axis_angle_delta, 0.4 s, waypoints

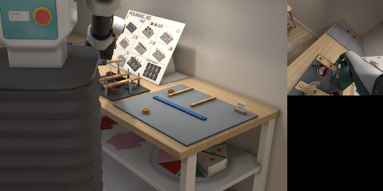R 615 -107 888, -1 0 -100, 80 61 0, 6, tips 18 32 107, 19 60 108, 7 45 63, -10 43 56, -22 42 51. Base. Camera -1097 -270 1447, 92 -2 -38, -1 -100 1

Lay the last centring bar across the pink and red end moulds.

position: 0.3 0.6 -1.1; rotation: 0.10 -0.42 0.90 1.1; gripper: 0.0; thumb: 0.0 0.7 -0.3; index: 0.1 -0.9 -0.4; middle: 0.0 0.0 0.0; ring: -0.1 0.0 0.0; little: 0.0 0.0 0.0
base: 0.0 0.0 0.0
